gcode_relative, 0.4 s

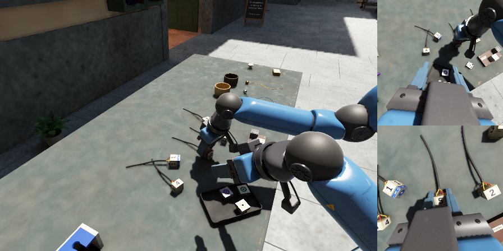R 655 -177 23, 31 -14 -94, -42 -91 0, 30. L 545 18 167, 57 -42 -71, -63 -77 -5, 56. Camera 508 401 550, 28 -77 -58, -94 -35 1

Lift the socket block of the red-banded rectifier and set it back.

T1 G91 G1 X0.1 Y0.1 Z13.3 A0.0 B0.0 C0.0 S15.6
